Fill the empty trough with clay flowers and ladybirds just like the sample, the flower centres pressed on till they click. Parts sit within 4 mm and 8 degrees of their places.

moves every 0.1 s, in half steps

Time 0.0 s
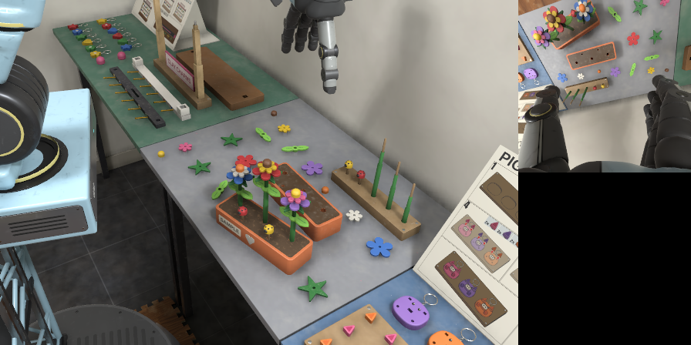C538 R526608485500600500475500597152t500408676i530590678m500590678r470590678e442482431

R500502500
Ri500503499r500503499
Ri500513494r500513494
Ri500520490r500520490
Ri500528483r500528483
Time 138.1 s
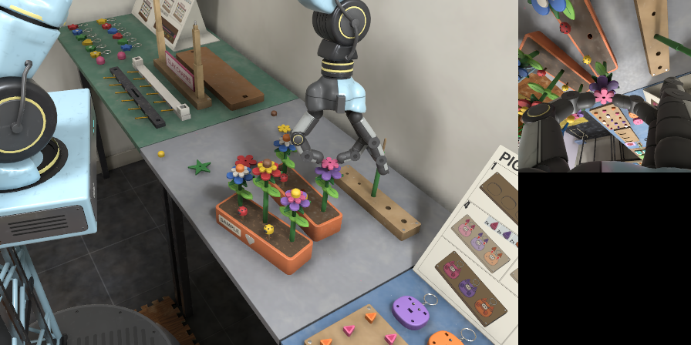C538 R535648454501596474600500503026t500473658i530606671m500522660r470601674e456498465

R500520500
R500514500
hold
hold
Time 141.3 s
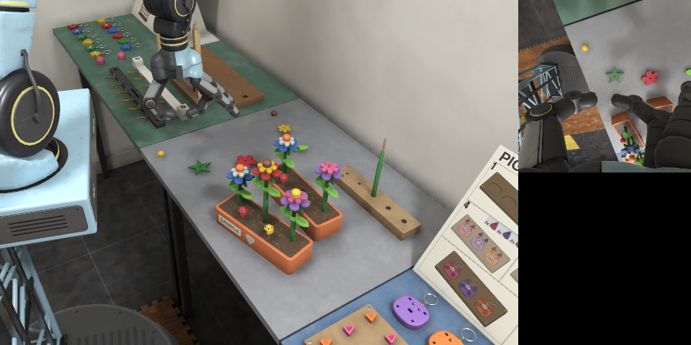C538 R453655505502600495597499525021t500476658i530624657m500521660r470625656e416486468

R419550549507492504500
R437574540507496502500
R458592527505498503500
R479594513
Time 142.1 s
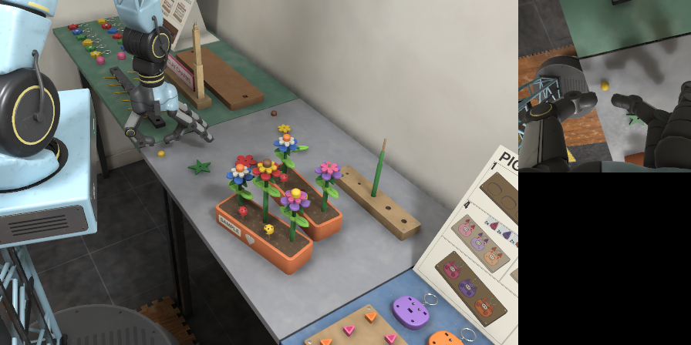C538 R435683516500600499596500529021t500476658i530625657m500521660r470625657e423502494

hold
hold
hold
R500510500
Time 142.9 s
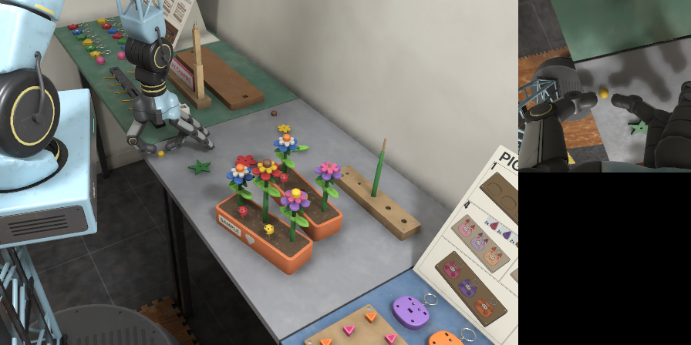C538 R436689517500600500596500529021t500476658i530625657m500521660r470625657e426507498

R498518501t500502500m500498500
R499510498t500505500m500495500
Rt500505500
R500504500t500504500m500495500
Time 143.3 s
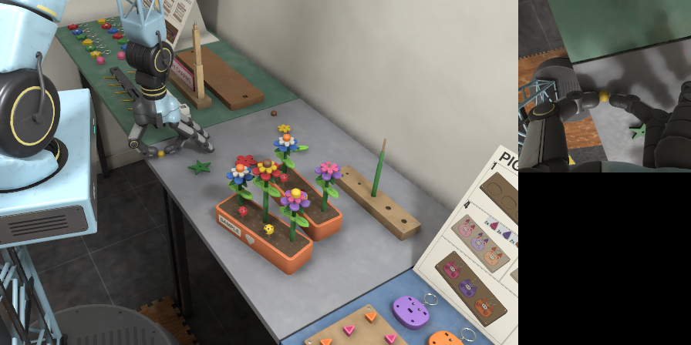C538 R436691517500600500596500529013t500480658i530625657m500517660r470625657e427509500

Rt500504500m500495500
R500502500m500495500
R500500500t500499499m500498499r500500501
R500496500t500501498i500496503m500496497r500498503
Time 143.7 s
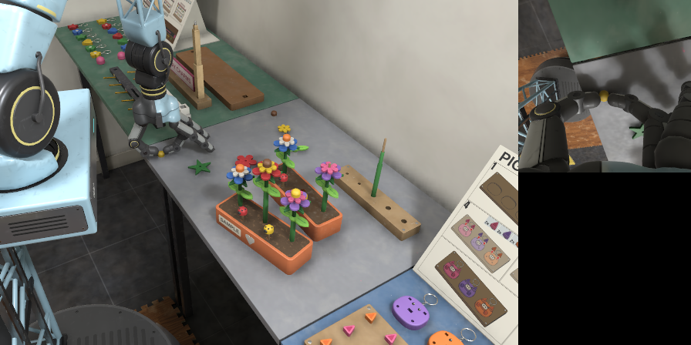C538 R435690517500600500596500529010t500481658i530625657m500514661r470625656e427509500

R500488500t500503497i500493506m500493495r500493506
R500470500t500504497i500493506r500493506
R499452498t500506498i500492506m500493497r500490508
R499428498i500492506r500494505
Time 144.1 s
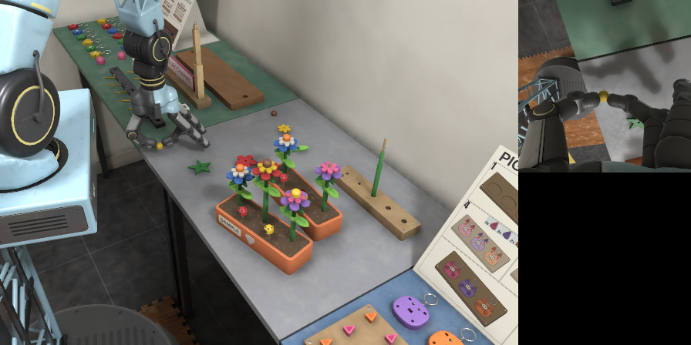C538 R435682516500600500596500529010t500481658i530615664m500514660r470613667e424504495

R503408497i500492506r500495503
R514396492t500505497i500492505m500492496r500497502
R528400481i500492505r500497502
R550418466500504500500i500492505r500495503
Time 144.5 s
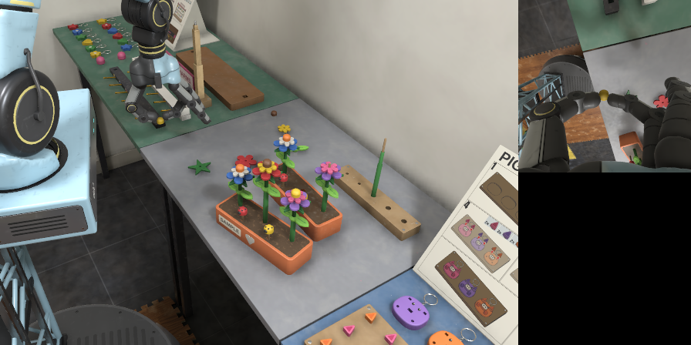C538 R439661514500600501596500529010t500481658i530606671m500514660r470608670e416489476

R570438454500506500500i500492505r500497502
R586460445498506501500i500493504r500498501
R591476442498506501500r500498501
R592486439498508499500
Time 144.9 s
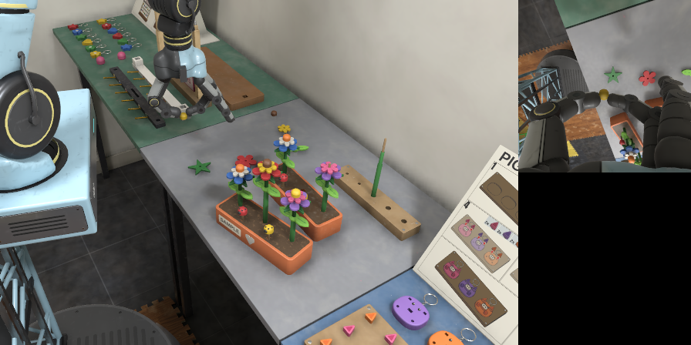C538 R455653504500600501597500525010t500481658i530599675m500514660r470605672e420484461

R594488438499508498500i500498500r500497501
R592488439499508498500
R594486438500508500500i500498501r500497501
R592486439498508501500i500498501r500495502
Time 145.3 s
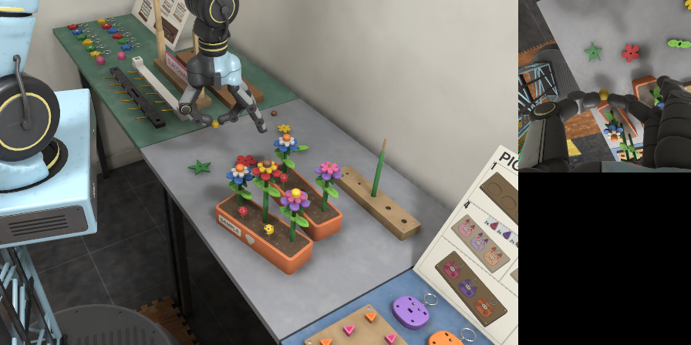C538 R477649489499600501598500518010t500481658i530596676m500514660r470600674e427483455

R592486439498506499500
R592488439499506498500r500495502
R594486438499508498500
R592486439499508498500
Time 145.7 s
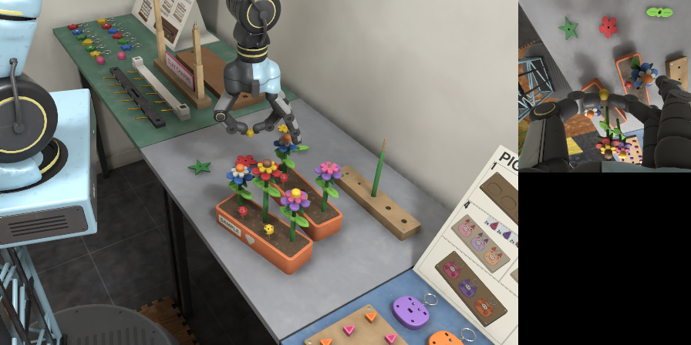C538 R497645475500600500599500513010t500481658i530595676m500514660r470595676e434484450

R592488439499508498500
R592488439500508500500
R594488438500506500500e531508491
R593486441499506498500e529510491
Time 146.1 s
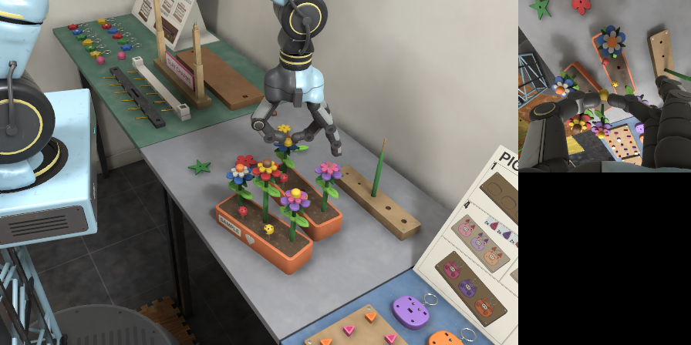C538 R514643464499600501600501509010t500481658i530595676m500514660r470595676e443486447

R587488443498508499500
R576494448
R563504458499504498500
R537514476
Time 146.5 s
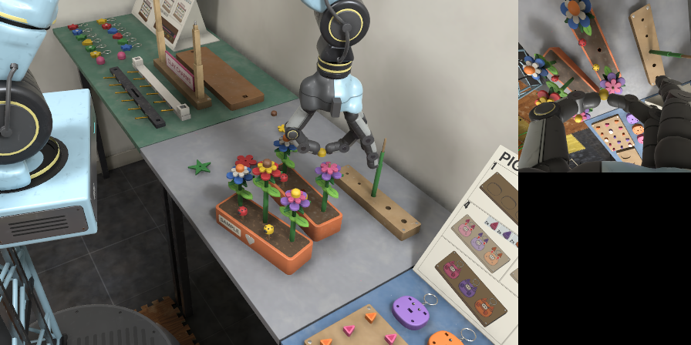C538 R531641453500600500600500504010t500481658i530595676m500514660r470595676e452490446

R514520490499502498500
R501514498
R500506500
hold
hold
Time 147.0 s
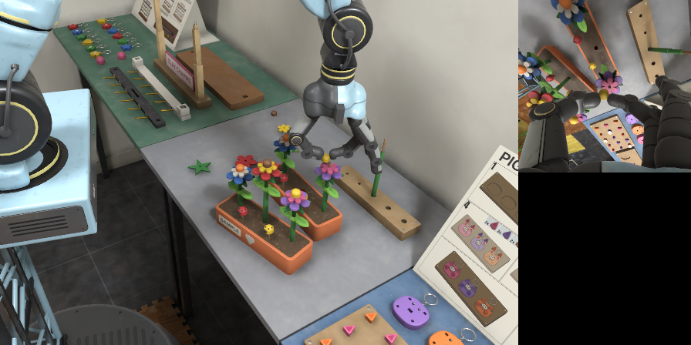C538 R533643452500600500600500504010t500481658i530595676m500514660r470595676e454491446

R505504503
R511506503502500501500
R516508504
R513508502
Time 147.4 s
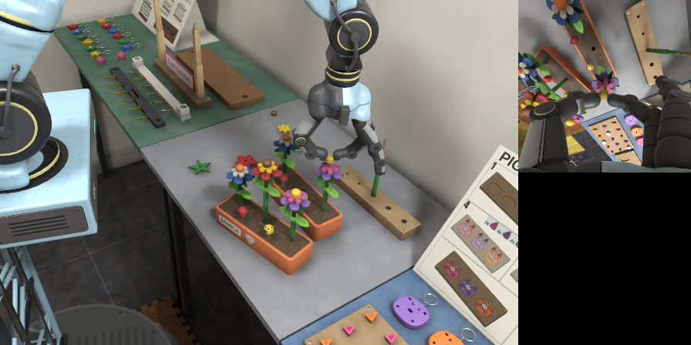C538 R535644452500600501600500504010t500481658i530595676m500514660r470595676e456492446

R505508503
R501510502
R500512500
R500512500
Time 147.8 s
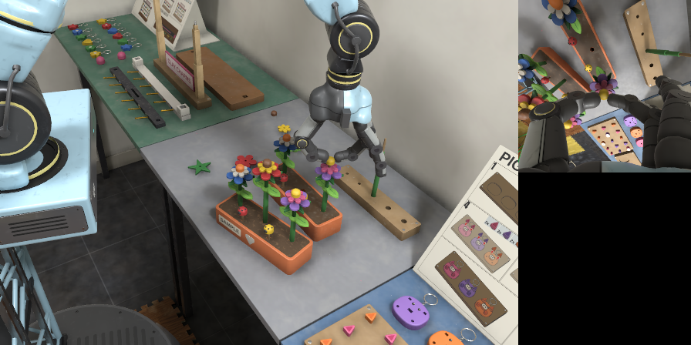C538 R536646453500600501600500504010t500481658i530595676m500514660r470595676e458493447

R500512500
R500512500
R500512500
R500510500
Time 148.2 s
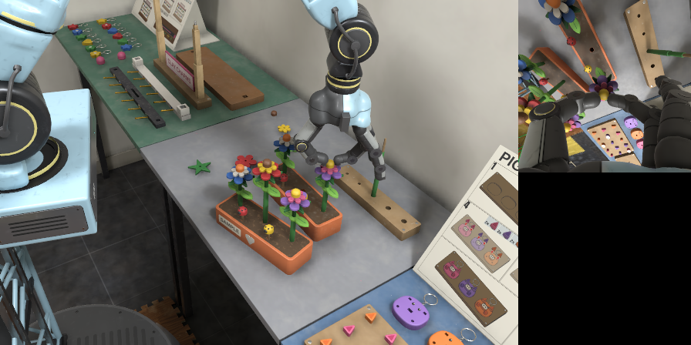C538 R536648453500600501600500504010t500481658i530595676m500514660r470595676e459494447

hold
hold
R499508498t500509495i500504498m500487493r500503499
R499512498t500513492m500480487r500504498
R500516500t500515491i500502499m500477486r500502499
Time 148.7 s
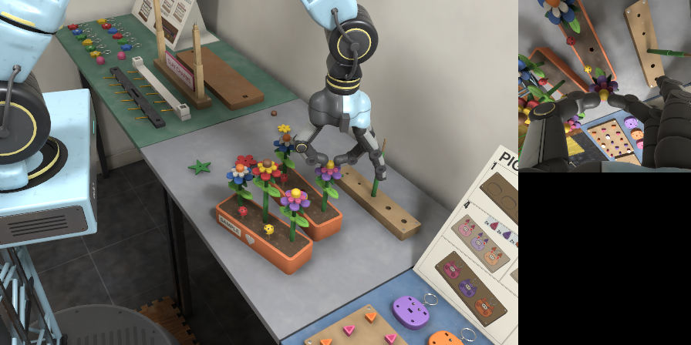C538 R536648453500600501600500504010t500481658i530596676m500514660r470596675e460494447

R500520500i500499500r500499500
R500522500i500498501r500498501
R498524499t500514492i500498501r500498501
R498518499
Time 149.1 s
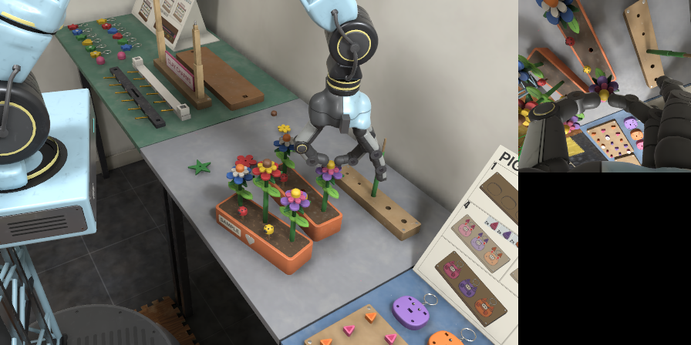C538 R536649453500600501600500503011t500481657i530596676m500515659r470596675e460495447

R498512499
R499506498
R500502500
R500498500
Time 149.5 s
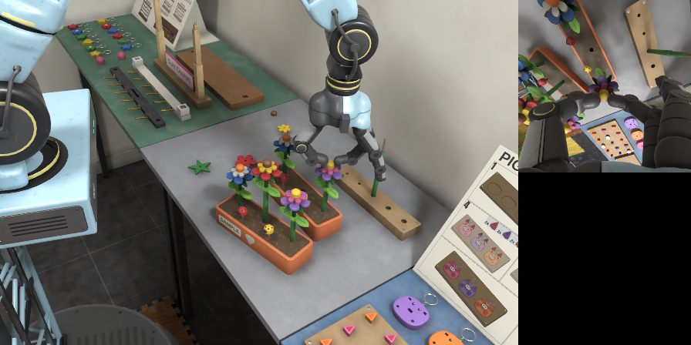C538 R536648453500600501600500504010t500481657i530595676m500514660r470596676e460494447

R500496500
hold
hold
hold
R500504500t500514492i500499500m500479487r500499501
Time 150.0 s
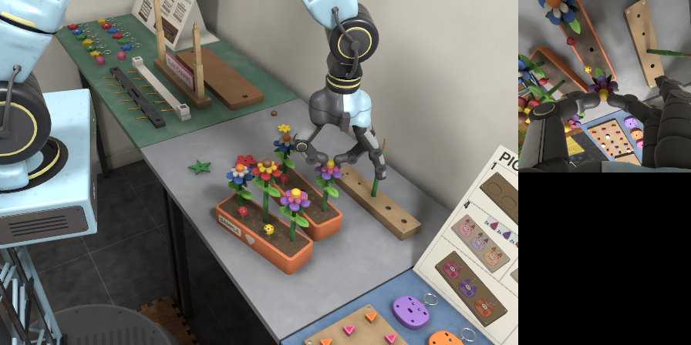C538 R536648453500600501600500504010t500481658i530595676m500514660r470596676e459494447

Rt500509495m500486492
R499506498t500503498m500495497r500499500
Rt500499500i500501500m500501500r500500499
R500504500r500501499
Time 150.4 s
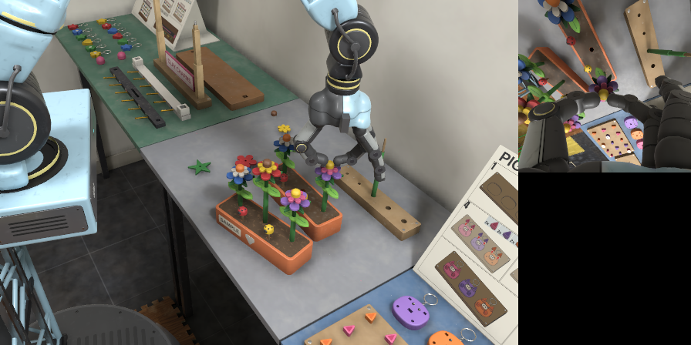C538 R536648452500600501600500504010t500481658i530594676m500514660r470594676e459494447

Rt500498500
Ri500505497m500503500r500506497
Rt500495500i500516491m500506500r500514493
Rt500496500i500517491m500507500r500522487
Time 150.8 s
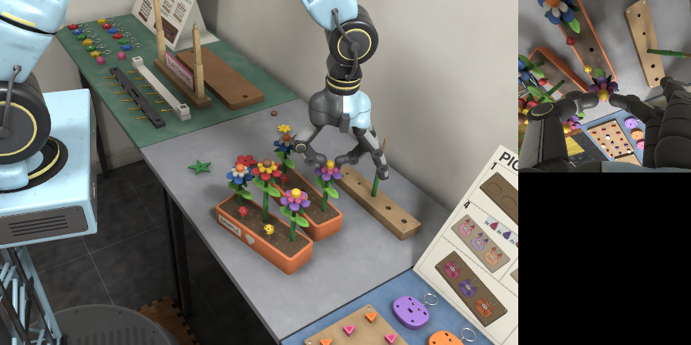C538 R536648453500600501600500504017t500478658i530605671m500518660r470604671e460494447

R500500500i500516490m500505500r500519488
R500498500t500499500i500514490r500514490
R500494500i500511491r500508493
R500488500r500505496
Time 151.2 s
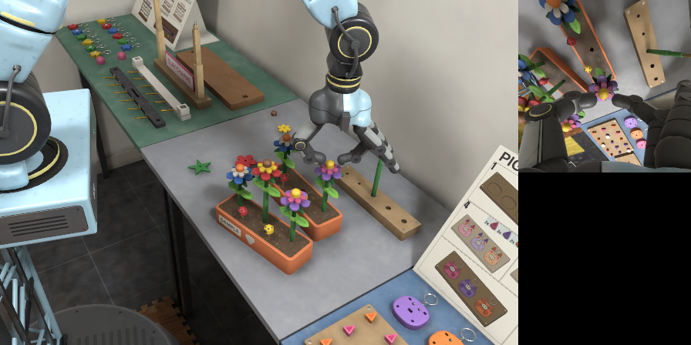C538 R536647453500600501600500504023t500476658i530622659m500522660r470622659e459494447

R502480501i500504497r500503497
R516472510500506500500
R536470523499510498500
R562482540499516496500
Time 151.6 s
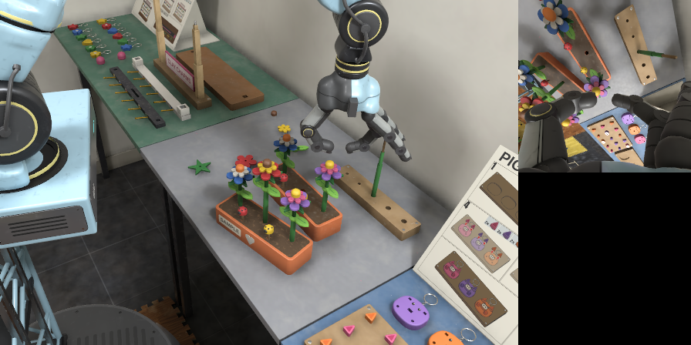C538 R541641456501600501600499498023t500476658i530625657m500522660r470624657e457493448

R580496551499522496500r500501500
R589504555498524494500
R585504554498522494500
R573502547500520494500
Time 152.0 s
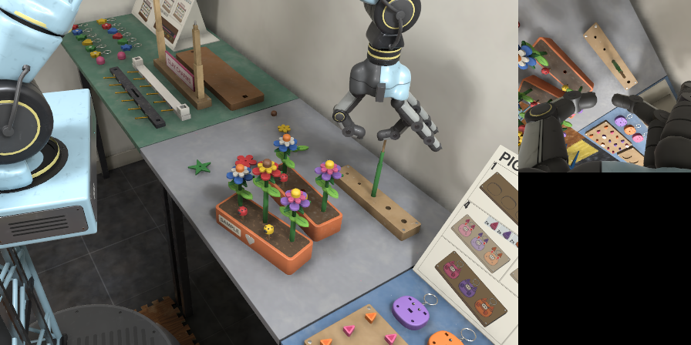C538 R559641467504600499598496481023t500476658i530625657m500522660r470625657e465501457

R560504539500516494500
R540504523499510496500
R523502514499506498500
R511502507
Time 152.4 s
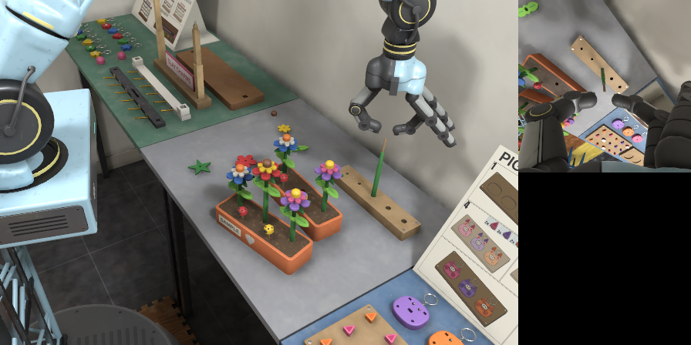C538 R566641472505600498597494475023t500476658i530625657m500522660r470625657e469506462

hold
hold
hold
R499516498
R501532498e505506509
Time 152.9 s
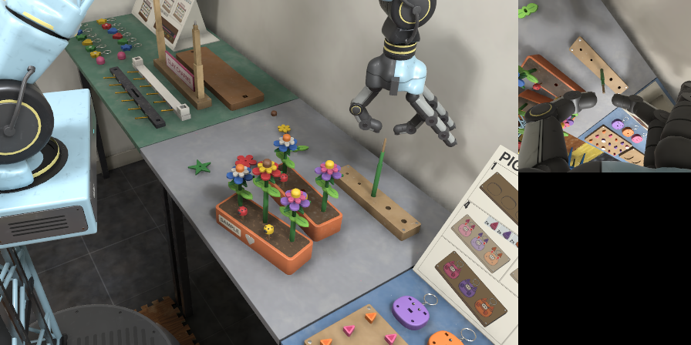C538 R567642472506600498597494474023t500476658i530625657m500522660r470625657e470507462

R501552498
R500564500
R499566498
R500558500
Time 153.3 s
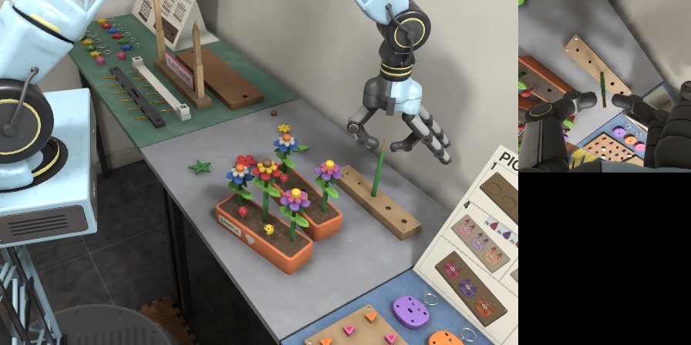C538 R567654472505600498597494475023t500476658i530625657m500522660r470625657e475512465

R500540500
R498526499t500502500m500498500
R499514498t500505500m500495500
Rt500505500m500495500
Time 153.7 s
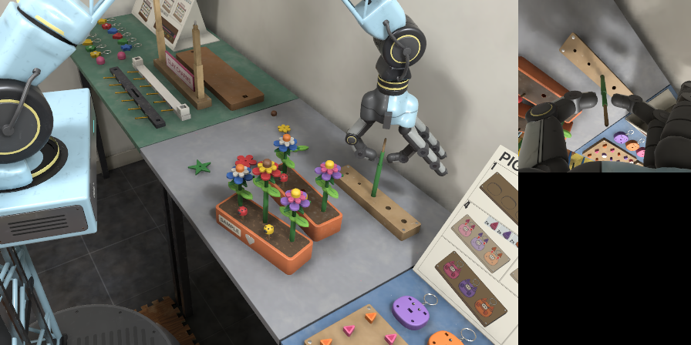C538 R567660472506600498597494475020t500477658i530625657m500520660r470625657e478515465

Rt500504500m500495500
R500502500t500504500m500495500
Rm500495500
Rt500504500m500495500
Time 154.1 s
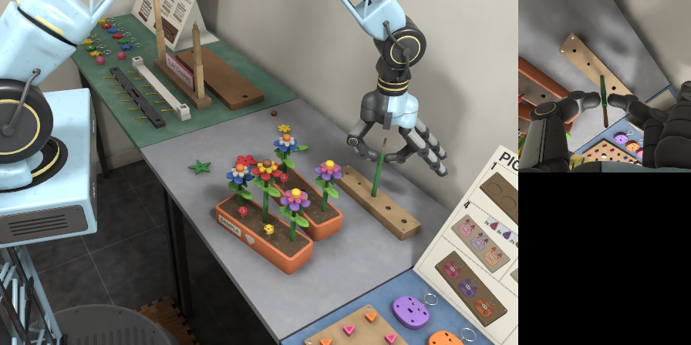C538 R567660472506600498597494475009t500482658i530625657m500514660r470625657e478515465

Rt500504500m500495500
Rt500501500m500498500
R500496500t500500499i500499501m500497498r500499501
R500486500t500502497i500495504m500494496r500496503
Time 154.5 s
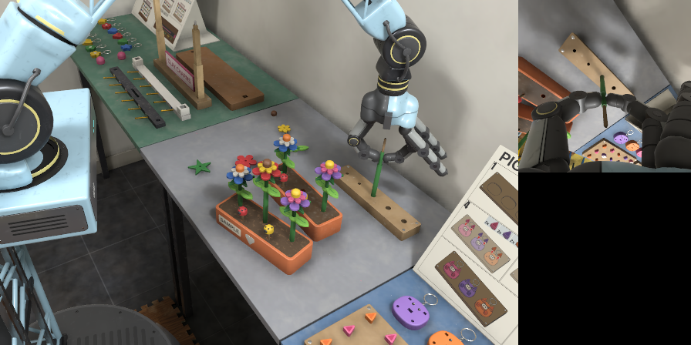C538 R567660472506600498597494475005t500483659i530625657m500512661r470625657e478515465

R500470500t500504497i500493506m500492495r500492507
R498456499i500493506m500493496r500493506
R489436499500498500500t500505498i500492506m500493497r500492506
R475424499500492500500i500492506r500492506
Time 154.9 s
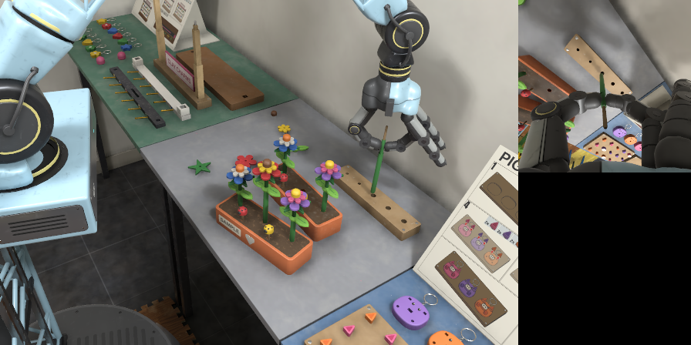C538 R567652472506600498597494475003t500484657i530618663m500510660r470618663e473510464

R447436497500480500500i500492506r500492506
R419462495500468500500i500492505m500493496r500492505
R407486494500464500500
R405496495501464502500
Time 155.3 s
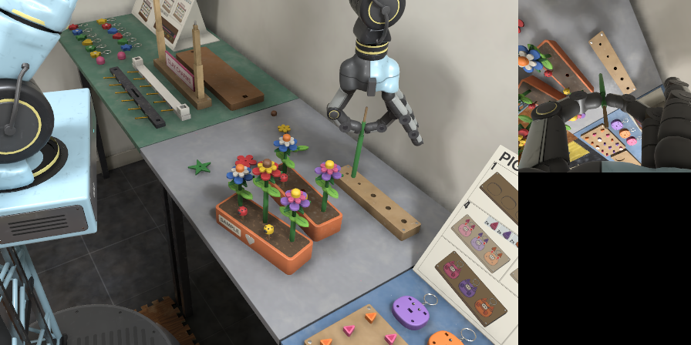C538 R551640471507600500600493495003t500484658i530606671m500510660r470606671e460497457

R405504495501464502500i500495503r500495502
R408506494501464502500i500494503r500494503
R419504495501468502500r500494503
R436504496499476502500i500496502r500494503
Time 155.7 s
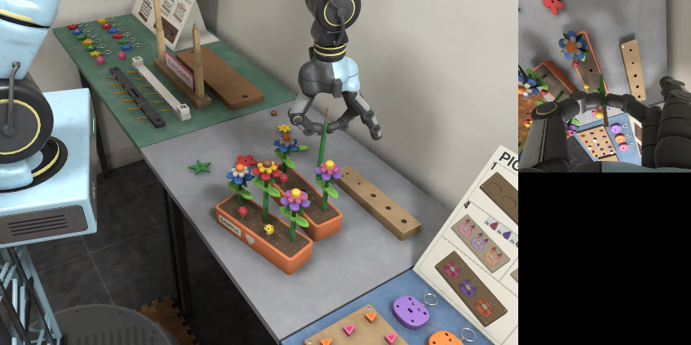C538 R534641470507600502598493518003t500484658i530601674m500510660r470601673e450490450

R457504496499484502500i500496502r500495502
R472504498501490502500
R487502500
hold
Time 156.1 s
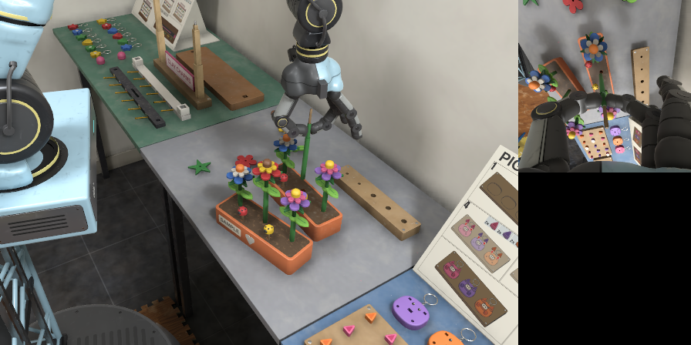C538 R525641470506600503596494529003t500484658i530597676m500510660r470595676e447488448

hold
hold
R501516498
R502530499499500498500
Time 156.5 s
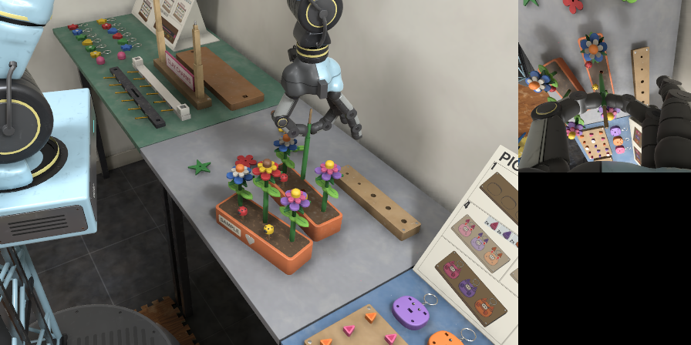C538 R525642470506600503596494529003t500484658i530596676m500510660r470595676e448488448

R502536499
R500530500499500498500
R499522498
R500516500
